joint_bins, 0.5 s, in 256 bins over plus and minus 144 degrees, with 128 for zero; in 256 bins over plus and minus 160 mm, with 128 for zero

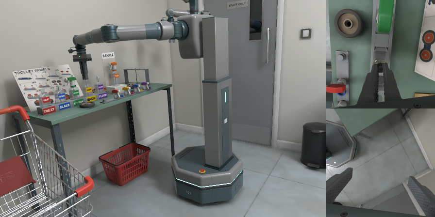R joints 123 57 -102 113 -68 97 2, 512 -328 1217, 0 0 -100, 79 -61 0, 125. L joints 92 69 -95 76 -89 87 -70, 598 620 1014, 0 0 -100, 97 23 0, 11. Torso joints 773. Base. Camera -933 1627 1222, 62 -74 -26, -78 -62 -8

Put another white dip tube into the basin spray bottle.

128 128 128 128 128 128 128 250 128 128 128 128 128 128 128 47 128 128 128 128
